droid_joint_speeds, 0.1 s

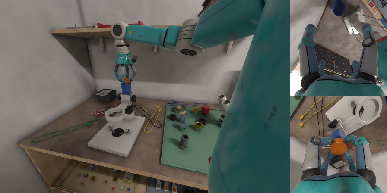R joints 54 58 -38 72 -108 99 166, 534 -438 257, 0 -1 -100, 85 53 -1, 38, tips 0 -25 122, 26 0 123, 0 26 123, -25 0 122. L joints 99 76 -57 102 -60 115 -16, 374 303 546, -5 0 -100, 28 -96 -2, 126, tips 0 73 123, 73 0 123, 0 -73 123, -73 0 123. Torso joints 593. Base. Head -53 24. Camera 132 -73 402, 55 -73 -41, -80 -61 0

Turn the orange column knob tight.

[0.00, 0.00, 0.00, 0.00, 0.00, 0.00, 0.00, 0.65, 0.000, -0.018, 0.000, 0.019, 0.000, 0.001, 0.000, 0.009, 0.001, -0.017, 0.000, 0.001, 0.00, 0.00, 0.00, 0.00, 0.00, 0.00, 0.00, 0.00, 0.000, 0.000, 0.000, 0.000, 0.000, 0.000, 0.000, 0.000, 0.000, 0.000, 0.000, 0.000, 0.000, 0.000, 0.000, 0.00, 0.00, 0.00]
